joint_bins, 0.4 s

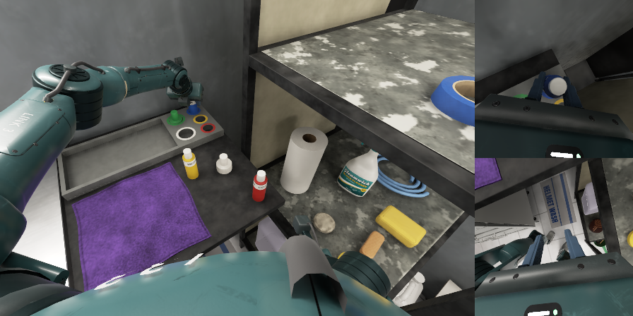R joints -6 18 -42 138 15 -95 8, 251 -31 919, 21 38 -90, 70 -70 -13, 42. L joints 83 28 -112 37 90 -36 27, 735 361 963, 58 10 -81, 16 -99 -1, 33. Torso joints 495. Base. Head 15 48. Camera 105 20 1421, 65 17 -74, 26 -97 0

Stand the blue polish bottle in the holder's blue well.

128 128 128 127 128 129 128 97 129 127 124 127 132 129 128 125 129 128 128 128 128 128
